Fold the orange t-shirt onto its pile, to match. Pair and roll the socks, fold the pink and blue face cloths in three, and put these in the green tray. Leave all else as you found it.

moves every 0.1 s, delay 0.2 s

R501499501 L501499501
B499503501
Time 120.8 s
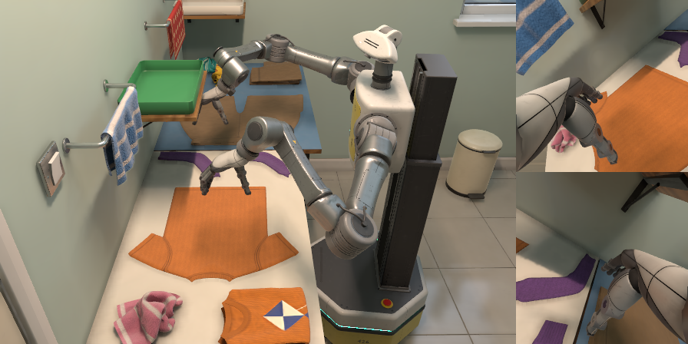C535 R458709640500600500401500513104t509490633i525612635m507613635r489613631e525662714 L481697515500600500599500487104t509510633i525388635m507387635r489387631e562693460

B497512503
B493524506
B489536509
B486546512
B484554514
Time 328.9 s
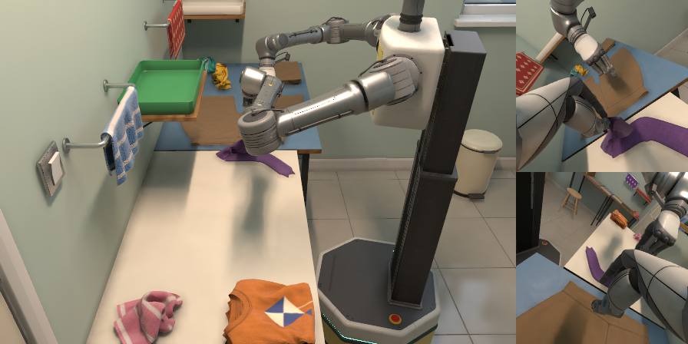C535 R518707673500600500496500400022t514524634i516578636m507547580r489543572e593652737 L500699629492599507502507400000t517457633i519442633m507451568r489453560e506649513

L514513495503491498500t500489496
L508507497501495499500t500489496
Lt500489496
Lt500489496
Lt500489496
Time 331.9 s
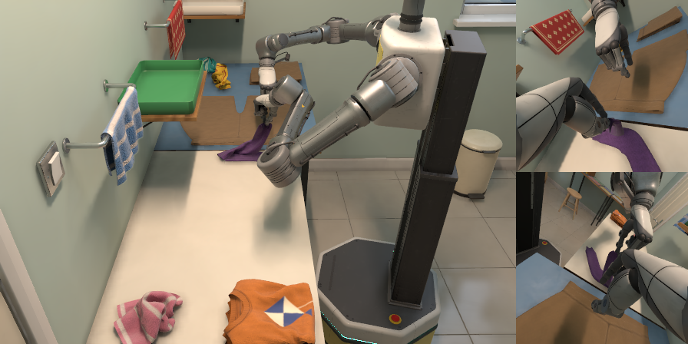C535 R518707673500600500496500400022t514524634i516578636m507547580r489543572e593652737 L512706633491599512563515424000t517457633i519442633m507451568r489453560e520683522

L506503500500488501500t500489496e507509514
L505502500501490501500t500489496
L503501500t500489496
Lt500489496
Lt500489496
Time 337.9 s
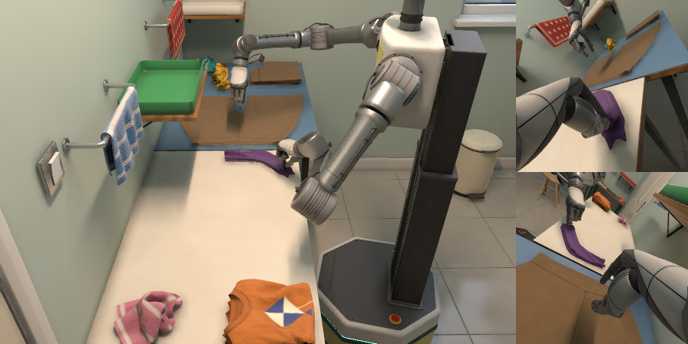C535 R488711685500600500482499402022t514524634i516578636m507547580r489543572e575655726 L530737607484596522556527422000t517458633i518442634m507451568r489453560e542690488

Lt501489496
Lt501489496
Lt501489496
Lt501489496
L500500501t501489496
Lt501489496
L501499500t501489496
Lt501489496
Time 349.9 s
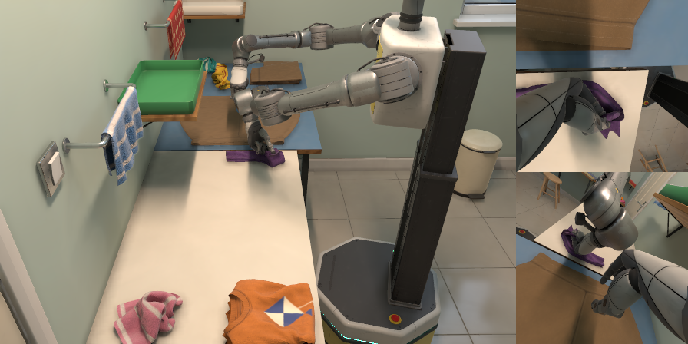C535 R488711685500600500482499402022t514524634i516578636m507547580r489543572e575655726 L518736625555534424520406472000t517459635i518445636m507451568r489453560e518663577

Lt502480493
Lt502480493
L500500500503500503500t502480493
L500501500508500506500t502480493
L499502500511500508500t502480493
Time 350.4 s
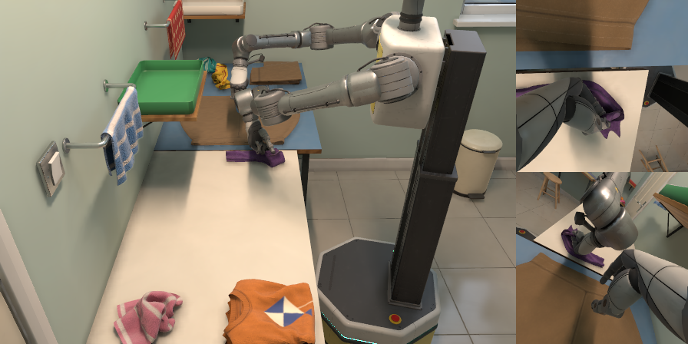C535 R488711685499600499482499402022t514524634i516578636m507547580r489543572e575655726 L518736625555535424521406472000t517459635i518445636m507451568r489453560e517663576

L500502500511500508500t502480493
L501500500508500505500t502483494i503514494m500501502r500501501
L501497499t501489497i501508497m500501506r500502505
L500495499t500498499i499498500m500502511r500503508
L500495499t499504499i498493499r500501506
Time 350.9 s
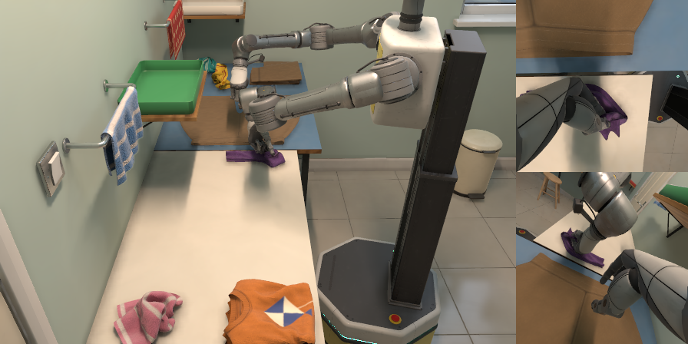C535 R488711685499600500482499402022t514524634i516578636m507547580r489543572e575655726 L517738626550553431531415457000t517459635i519444636m507452569r489454561e513663566

L498492503504500503500t499508499i499489499m500500506r500501506e496492499
L494488509508500506500i499490499
L493485509511500509500t500501500i500499500
L496484505513500510500t500502500i500498500r500500501
L498483502514500510500t499505500i499496500
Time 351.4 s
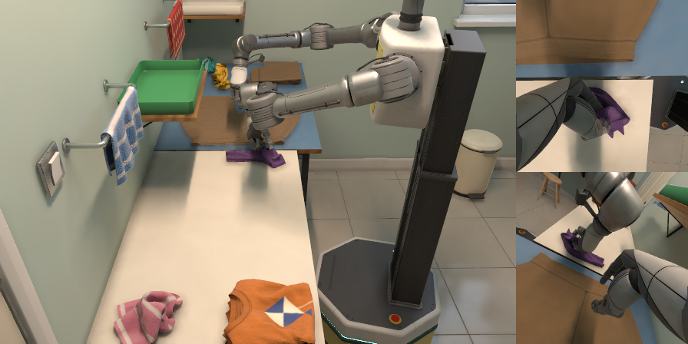C535 R488711685500600499482499402022t514524634i516578636m507547580r489543572e575655726 L515734629546560435535420451006t516465634i517433635m507453580r489457571e511659564

L499483500514500509500t500502500i500498500
L503486496513500509500t499503500i499497500
L507490490513500509500
L510493486513499509500t499505500i499494500
L511493485513499509500t500502500i500498500
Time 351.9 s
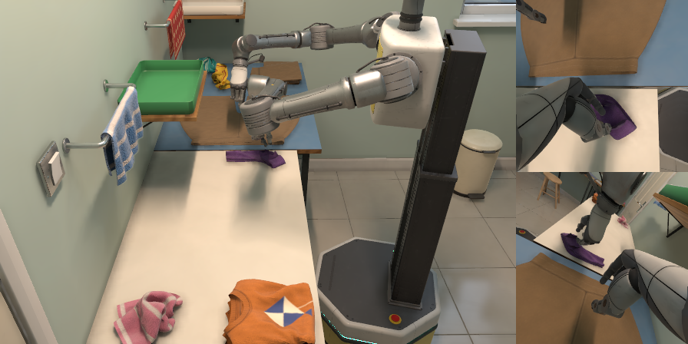C535 R488711685500600499482499402022t514524634i516578636m507547580r489543572e575655726 L514727630533582453548442434010t516468634i516431635m507453580r489457571e506657550

L511494485513500510500t499504500i500496500
L511494486514500510500t500501500i500499500
L511495485513500509500t499505500i500496500
L511495485513500509500t500502500i500499500
L509498487513500510500t499504500i500496500
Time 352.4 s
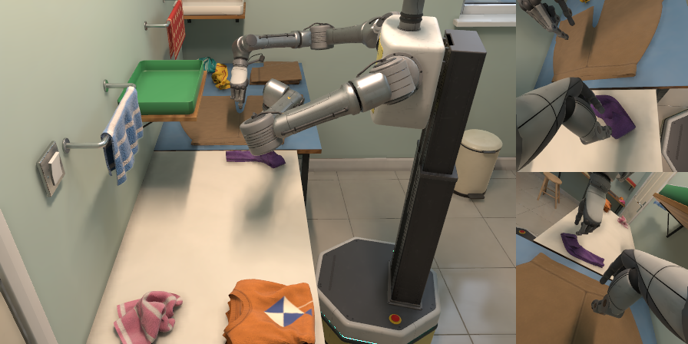C535 R488711685500600499482499402022t514524634i516578636m507547580r489543572e575655726 L518724625517595476556470423016t515472634i516426635m507453580r489457571e507661531

L507503490514500510500t500501500i500498500
L506507491514500510500t500503500i500496500
L506508491514500510500t500501500i500499500
L506507491514500510500t500503500i500497500
L506507492513500510500e527524473
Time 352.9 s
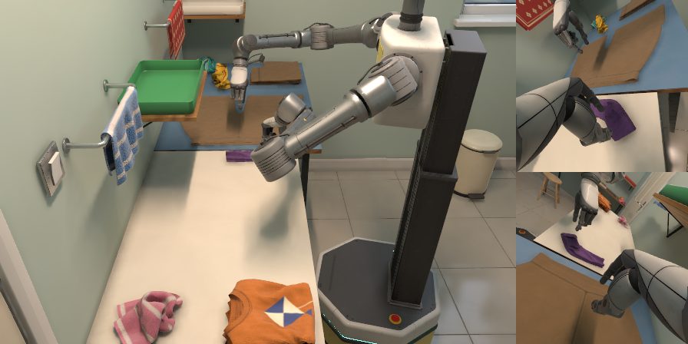C535 R488711685500600499482499402022t514524634i516578636m507547580r489543572e575655726 L521725620500600500559500419023t514476634i516422635m507453580r489457571e515672514

L505506494509500508500e519516481
L502504497504500504500
hold
L500501499
hold
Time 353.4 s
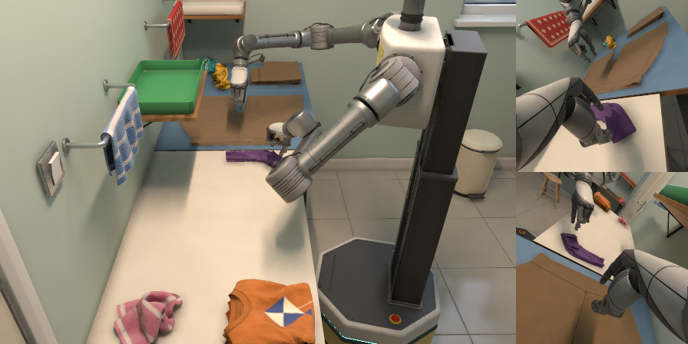C535 R488711685499600500482499402022t514524634i516578636m507547580r489543572e575655726 L523727618488598517557521421026t514478634i516419635m507453580r489457571e526682503

hold
hold
L501500499
L501500499
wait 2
L503507499501500501500t501497500i500501500
L505516499502500501500t501495500i500504500
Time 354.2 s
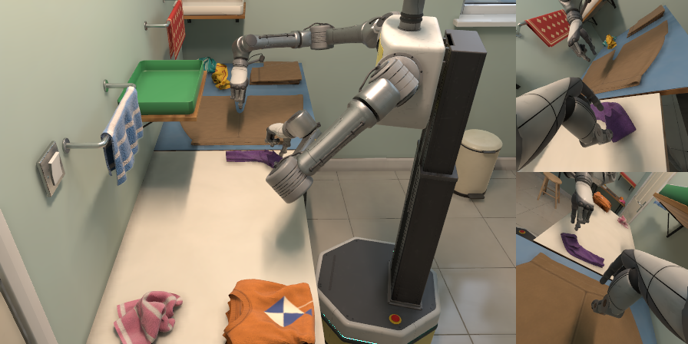C535 R488711685500600500482499402022t514524634i516578636m507547580r489543572e575655726 L523727618488598516557520421026t514478634i516419635m507453580r489457571e526682503

L506520499503500501500
L505519499503500501500t501496500i500504500
L502518500t500498500i500504500
L500515502i500502500
L500508501t500493499i500507499m500500498r500500498e500501502
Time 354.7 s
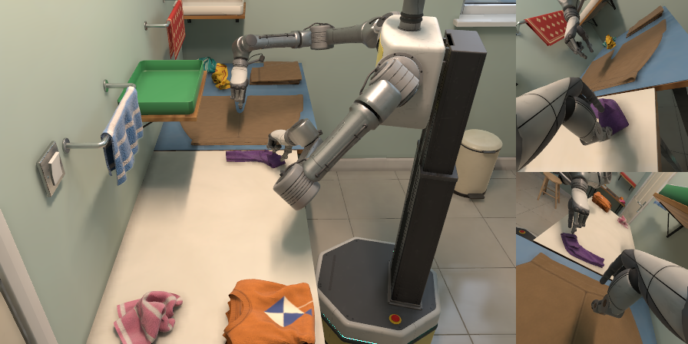C535 R488711685500600500482499402022t514524634i516578636m507547580r489543572e575655726 L524735618486597519557524421019t515473634i516423635m507453580r489457571e532688501

L500502500t500500501i500501500m500500501r500500501
L500499499500500501500t500497500i500503500m499500500r499500500
Lt500503501i500498501m499500502r500500501
Lt500502500
hold
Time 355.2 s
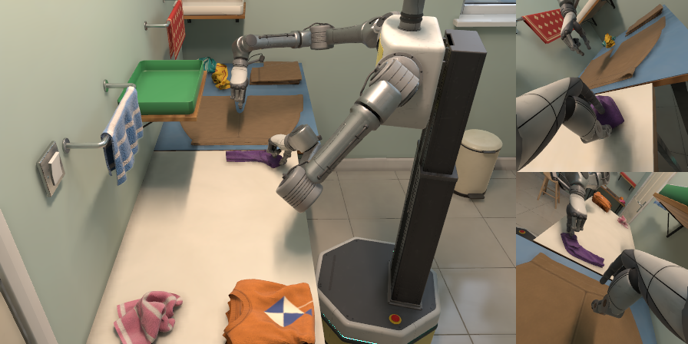C535 R488711685500600500482499402022t514524634i516578636m507547580r489543572e575655726 L524739619486597520557524421014t515471634i517427635m507453580r489457571e533689501

hold
hold
L500499500
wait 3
L501503499
L501509499
L501511499
L501507500
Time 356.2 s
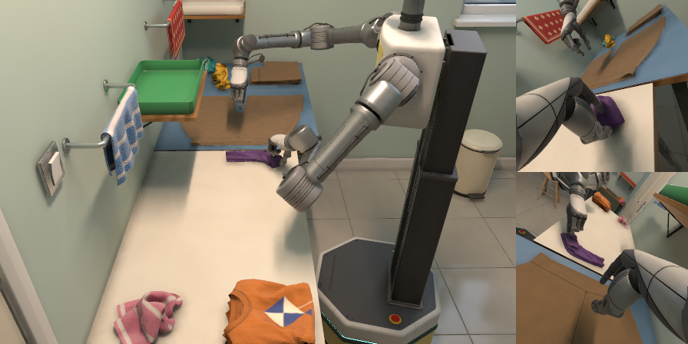C535 R488711685500600500482499402022t514524634i516578636m507547580r489543572e575655726 L524739619486597520557525421017t515472634i517426636m506453580r489457571e533689501

L501504500
L501503500
L501502500
hold
Lt500499500i500502500
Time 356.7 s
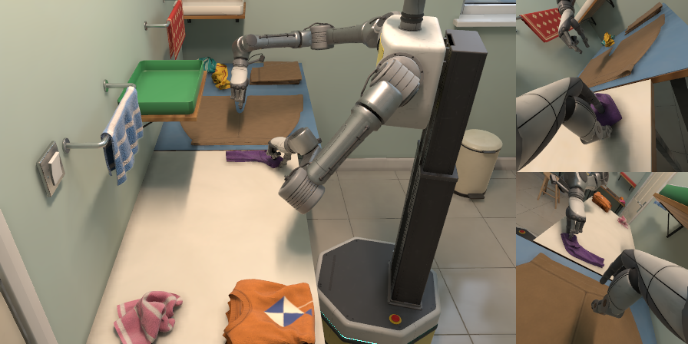C535 R488711685499600500482500402022t514524634i516578636m507547580r489543572e575655726 L524742619486597520557524421016t515471634i517426636m506453580r489457571e534691502

L501502500t500495499i500506499m500500499r500500499
L500501501t501490498i501510497m500500496r500500497
Lt501488497i501512496
L500500501t500490498i501510498m500500496r500500497
Lt500495499m500500497r500500497
L500500501t499497500m500500497r500500497
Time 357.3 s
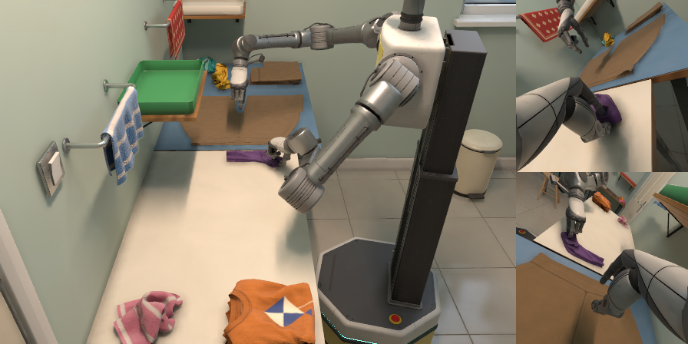C535 R488711685500600500482499402022t514524634i516578636m507547580r489543572e575655726 L524742619486597520557524421003t516463632i518435633m506453577r489457569e534691502

L500501501t499496499i500505499m500500497r500500497
L499501501t500495499m500500497r500499497
L500501501t500494499i501505499m500500497r500499497
L500501501t500494499m500500497r500499497
Lt500494498i501506498m500499497
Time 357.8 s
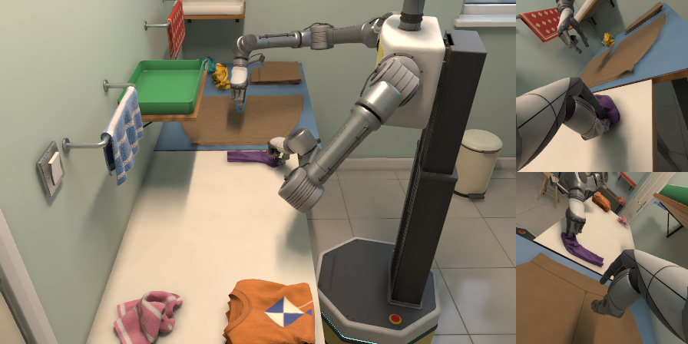C535 R488711685499600500482499402022t514524634i516578636m507547580r489543572e575655726 L523743620486597520557525421000t517459632i518441633m507453572r489456564e534691503

L499501500t500493498i501507498r500499498
Lt500493498m500499498
L500501500t500493498m500499499r499498499
L500501500t500492498
Lt500492498i501507498
Lt500492498
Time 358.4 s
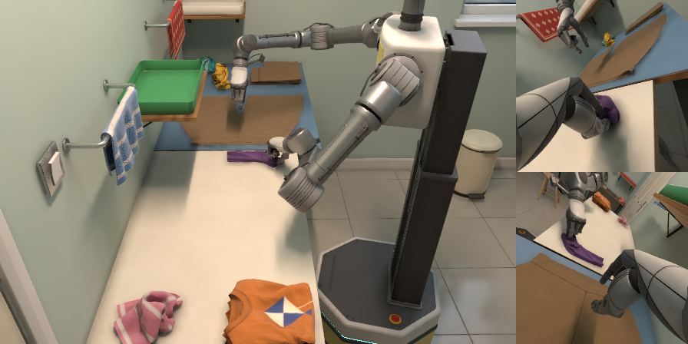C535 R488711685499600500482499402022t514524634i516578636m507547580r489543572e575655726 L523743621486597520557525422000t517458633i518441634m507452568r489454560e534691503

Lt500492497i501508497
Lt500492497i501509497
Lt500491497
Lt500491497
Lt500491497
Lt500491497
Lt500491497
L502498499499500499500t500491497
L505495497498500498500t500491497
L507493496496500497500t500491497
L508491496496500497500t500491497
L510489496495500497500t500491497
L512490495493500496500t500491497
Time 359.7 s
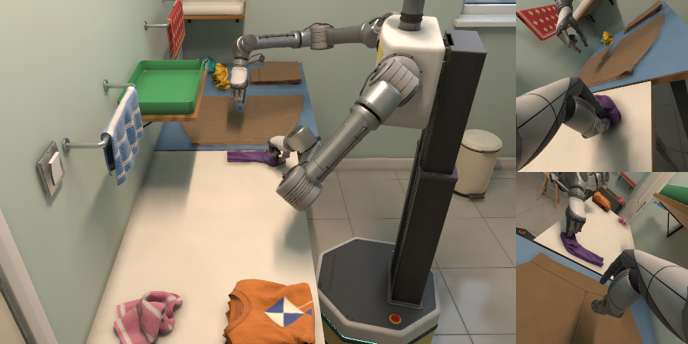C535 R488711685500600500482499402022t514524634i516578636m507547580r489543572e575655726 L524741620488598517557521421000t517458633i518441634m507451568r488453560e533690504

L513490495492501495500t500491497
L514491495492501494500t500491497
L509491497492499493500t500491497
L502493501491497493500t500491497e482486519
L497494504491496493500t500491497
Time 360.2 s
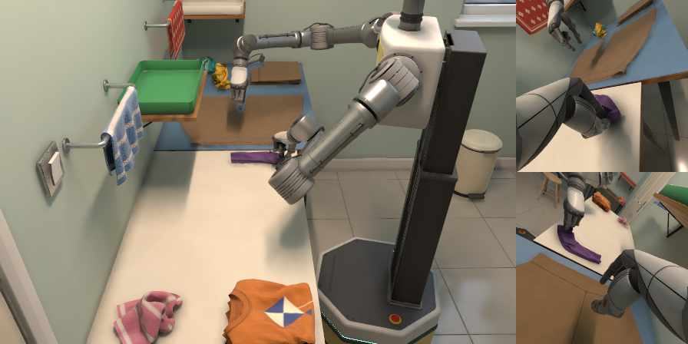C535 R488711685500600500482499402022t514524634i516578636m507547580r489543572e575655726 L530736617496600506558507419000t517458633i518441634m507451568r488453560e527686507

L496494506491496492500t500491497
L496493505491496492500t500491497
L496493505491496493500t500491497
L496494505490496493500t500490497
L496494505490496492500t500490497
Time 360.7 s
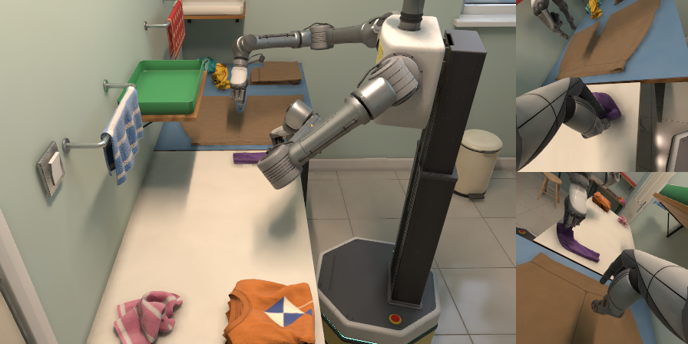C535 R488711685500600500482499402022t514524634i516578636m507547580r489543572e575655726 L530733618510599490563486423000t517459633i518441634m507451568r488453560e519679517

L495494505491496492500t500490497
L495496505492495492500t501490497
L496497505492494492500t501490497
L496497505492494492500t501490497
L496498504492494491500t501490497i502509497
